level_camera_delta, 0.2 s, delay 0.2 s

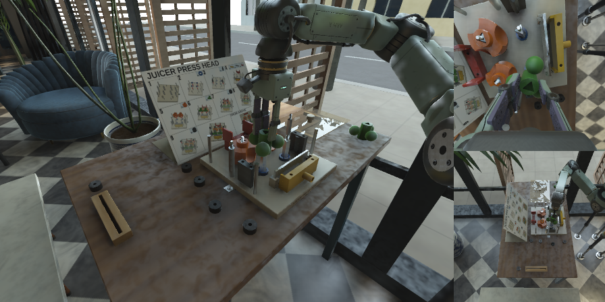R 97 265 506, 0 100 0, 49 0 -87, 34. Base. Camera 422, -1 54 84, 100 1 0

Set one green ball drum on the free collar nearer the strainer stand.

R500509500500501500490
